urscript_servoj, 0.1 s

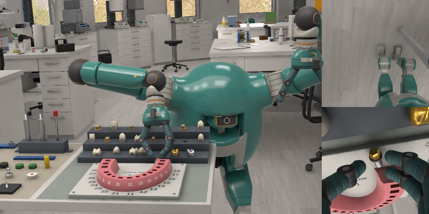R joints 146 98 -100 136 84 -75 -4, 476 -259 48, 44 -3 -90, 25 96 9, 22, tips 0 -20 145, 12 19 146, -12 19 147. L joints 140 70 -67 89 -66 115 -32, 499 199 208, 0 0 -100, 0 -100 0, 126, tips 0 75 145, 12 -74 147, -12 -74 147. Torso joints 313. Base. Camera 1867 -270 510, -97 2 -22, 3 100 -4
servoj([2.5545, 1.7017, -1.7469, 2.3789, 1.4742, -1.3160, -0.0733]) # right
rq_move(210) # right
set_thumb([0.000, -0.020, 0.145]) # right
set_index([0.012, 0.019, 0.146]) # right
set_middle([-0.012, 0.019, 0.147]) # right
servoj([2.4445, 1.2155, -1.1691, 1.5551, -1.1550, 2.0158, -0.5566]) # left
rq_move(0) # left
set_thumb([0.000, 0.075, 0.145]) # left
set_index([0.012, -0.074, 0.147]) # left
set_middle([-0.012, -0.074, 0.147]) # left
set_torso([0.313])
set_base([0.000, 0.000, 0.0000])

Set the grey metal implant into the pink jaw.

servoj([2.5200, 1.6982, -1.7583, 2.3979, 1.4199, -1.2919, -0.0420]) # right
rq_move(209) # right
set_index([0.012, 0.020, 0.147]) # right
